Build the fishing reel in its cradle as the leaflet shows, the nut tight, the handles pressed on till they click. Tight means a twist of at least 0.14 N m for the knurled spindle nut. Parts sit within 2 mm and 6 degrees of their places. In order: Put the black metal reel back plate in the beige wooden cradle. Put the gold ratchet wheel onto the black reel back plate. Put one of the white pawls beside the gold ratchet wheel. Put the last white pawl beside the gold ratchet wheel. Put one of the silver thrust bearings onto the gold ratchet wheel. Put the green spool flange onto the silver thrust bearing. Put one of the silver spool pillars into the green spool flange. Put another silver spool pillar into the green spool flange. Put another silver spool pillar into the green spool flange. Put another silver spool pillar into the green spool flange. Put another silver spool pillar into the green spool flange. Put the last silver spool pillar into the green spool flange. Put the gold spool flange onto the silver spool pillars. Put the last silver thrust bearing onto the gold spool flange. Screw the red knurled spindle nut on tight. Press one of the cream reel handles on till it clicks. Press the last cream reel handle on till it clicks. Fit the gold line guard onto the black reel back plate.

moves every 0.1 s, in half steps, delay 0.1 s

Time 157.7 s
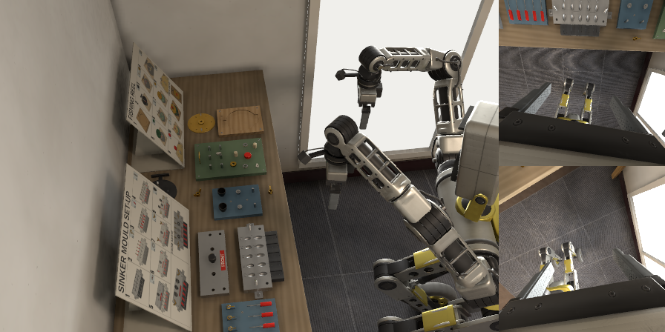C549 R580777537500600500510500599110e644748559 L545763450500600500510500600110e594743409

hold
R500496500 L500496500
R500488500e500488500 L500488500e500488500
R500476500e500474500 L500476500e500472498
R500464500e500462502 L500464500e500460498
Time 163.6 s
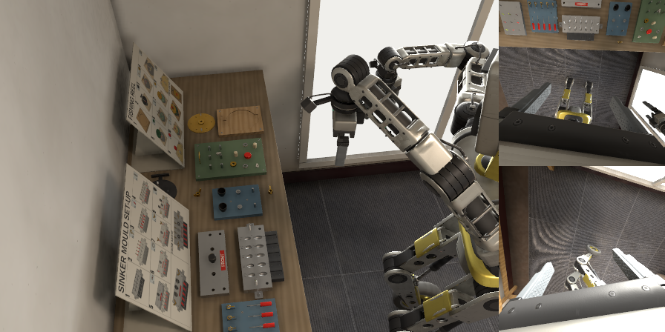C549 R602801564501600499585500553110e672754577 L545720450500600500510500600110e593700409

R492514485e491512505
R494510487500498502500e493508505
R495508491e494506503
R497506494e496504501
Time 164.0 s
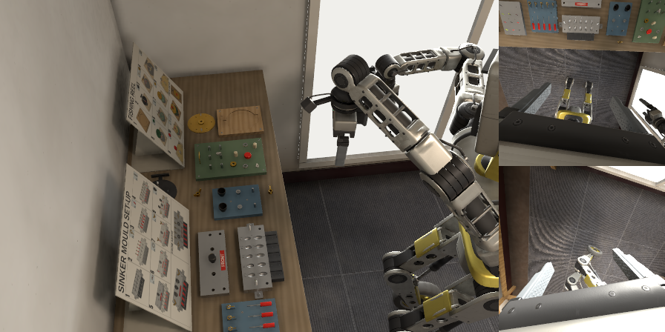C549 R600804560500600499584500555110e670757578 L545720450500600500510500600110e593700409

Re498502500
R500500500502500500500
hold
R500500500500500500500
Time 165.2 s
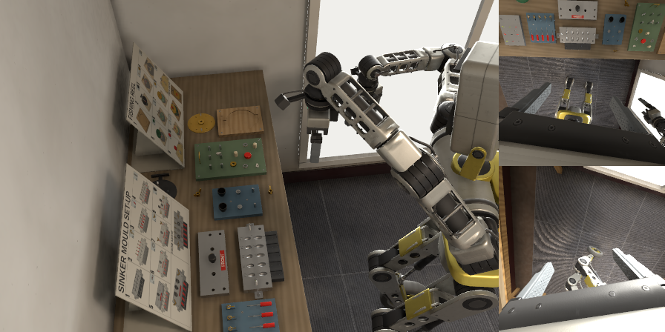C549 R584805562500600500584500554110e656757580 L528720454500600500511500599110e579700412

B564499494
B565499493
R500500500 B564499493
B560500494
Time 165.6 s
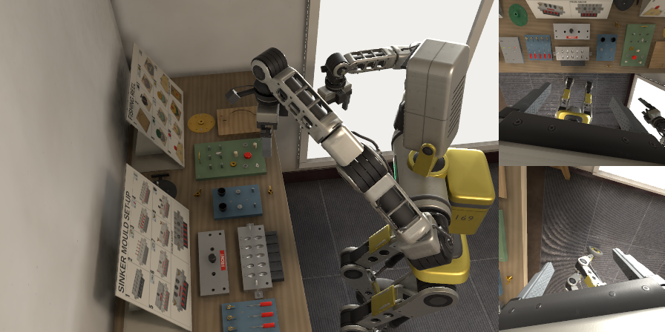C549 R558805567500600500585500552110e631757583 L500720459500600500513500599110e551700416

B555500495
B547500495
B538500496
B527500497
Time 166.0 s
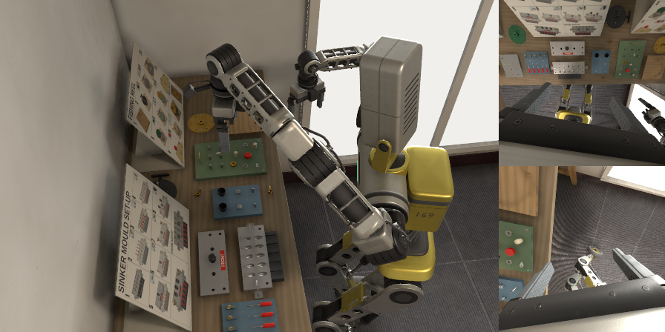C549 R539805570500600500586500551110e609757585 L479720464500600500514500599110e526700421

B516500498
B505500501
B500500510
B499500523
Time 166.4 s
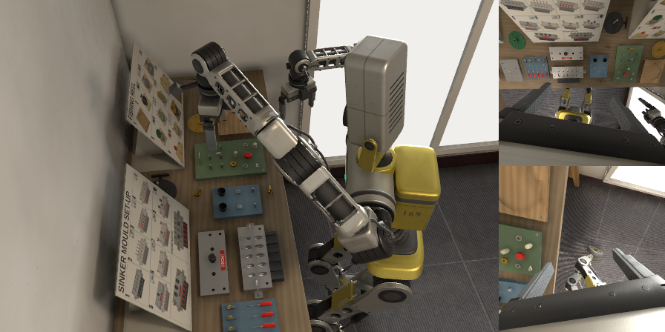C549 R531805571500600500586500551110e602757587 L472720465500600500514500599110e518700422

R498500498 B500500536
B500500548
L500500498 B501500558
R500500498 B501500565
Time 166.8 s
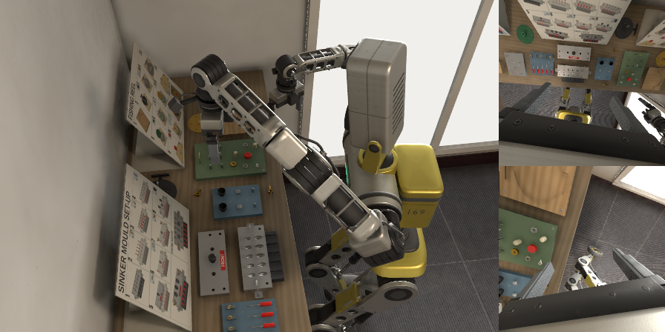C549 R518805564500600500579500561110e589757588 L472720452500600500503500600110e522700416

R498500498 L499500496 B500500571
L500500498 B500500574
B500500575
B500500573
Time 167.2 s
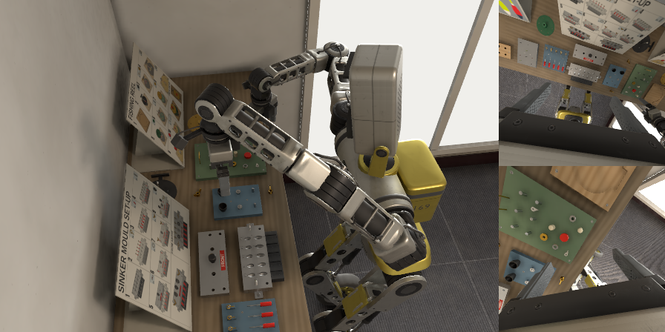C549 R497805547500600500564500576110e562757586 L476720427500600500481500598110e533700403

B500500569
B500500562
B500500553
B500500542
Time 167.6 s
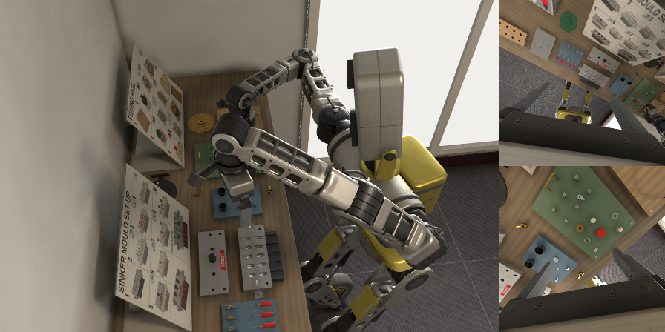C549 R481805528500600500548500588110e536757579 L485720406500600500462500592110e545700394

R500500502 L500500502 B500500529
B500500516
R503500504 L499500504
hold
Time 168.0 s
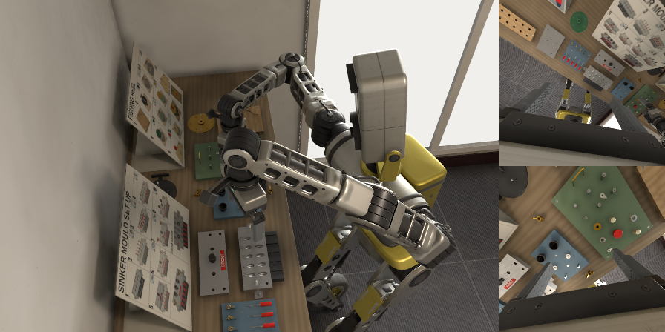C549 R476805520500600500541500591110e525757574 L489720399500600500455500589110e552700390

hold
L500500498
hold
hold
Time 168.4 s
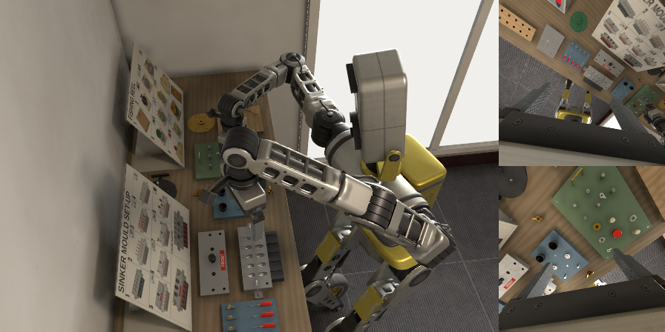C549 R476805521500600500541500591110e525757574 L489720399500600500455500589110e551700391

hold
R489498493500500500460
R478494485500500500460
R462488477500500500460
R454482472500500500460
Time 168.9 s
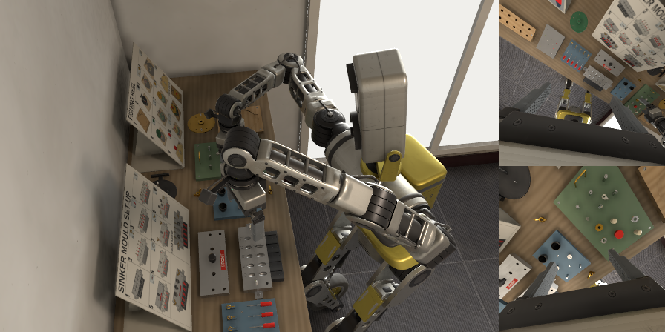C549 R474804519500600500541500591080e522757573 L489720400500600500455500589110e551700391

R460486475500500500460
R471494482
R472498490
R463502495
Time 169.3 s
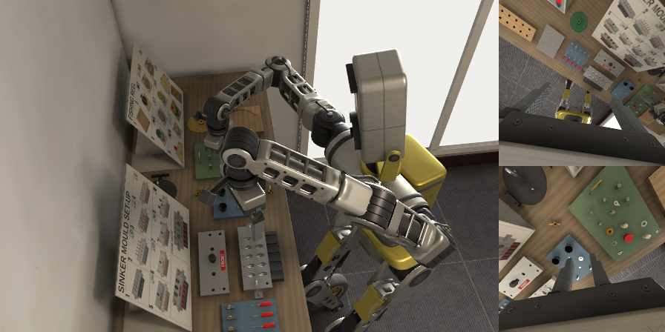C549 R466801514500600500541500591030e513757568 L489720399500600500455500589110e551700391

R443510494
R424516493
R412526492
R410536493
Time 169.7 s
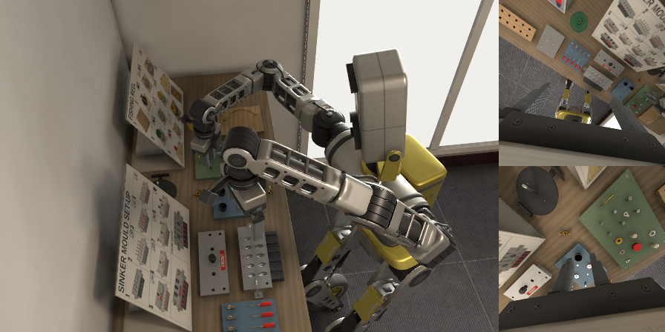C549 R454803513500600500541500591030e505757564 L489720399500600500455500589110e551700391

R410540491
R408538491
R406536491e443504439
R408534491e446502433
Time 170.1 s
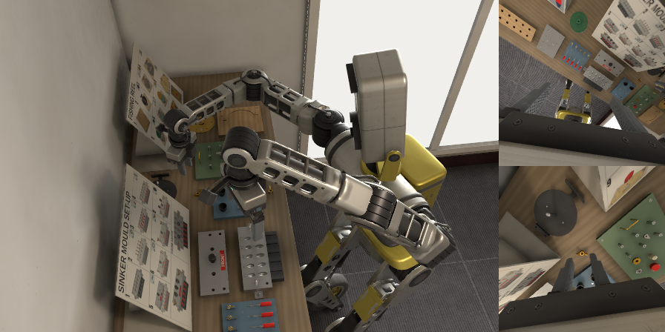C549 R434811511501600500541500591030e493759553 L489720399500600500455500589110e551700391

R414528492
R424528495
R443522496
R461516495
